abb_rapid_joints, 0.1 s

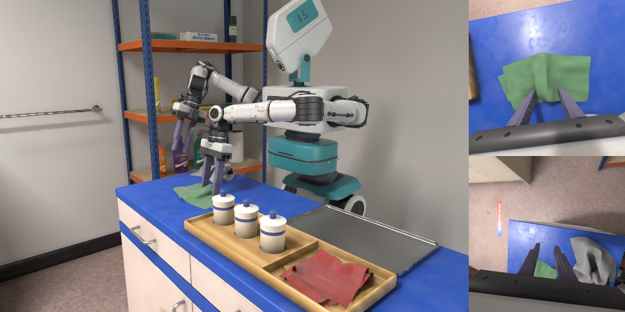R joints 132 45 -122 112 -81 70 -28, 497 -214 119, 34 -1 -94, -94 2 -34, 37. L joints 98 12 -98 87 -93 81 74, 509 7 15, 20 0 -98, -2 -100 0, 57. Torso joints 219. Base. Camera 1115 934 404, -59 -77 -24, -79 61 -1
T_ROB_R: MoveAbsJ [132.2,44.9,-122.5,111.8,-81.2,69.9,-27.8], vmax, fine, tool0;
T_ROB_R: g_MoveTo 36.8;
T_ROB_L: MoveAbsJ [97.7,12.4,-98.0,86.8,-92.9,80.9,73.6], vmax, fine, tool0;
T_ROB_L: g_MoveTo 57.3;
Set_torso [218.7];
Set_base [0.0,0.0,0.0];

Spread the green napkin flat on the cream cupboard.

T_ROB_R: MoveAbsJ [132.1,44.8,-122.5,111.7,-81.2,69.9,-27.9], vmax, fine, tool0;
T_ROB_L: MoveAbsJ [97.4,12.6,-98.3,87.1,-93.3,80.6,73.8], vmax, fine, tool0;
T_ROB_L: g_MoveTo 53.3;
Set_base [0.1,0.0,0.0];
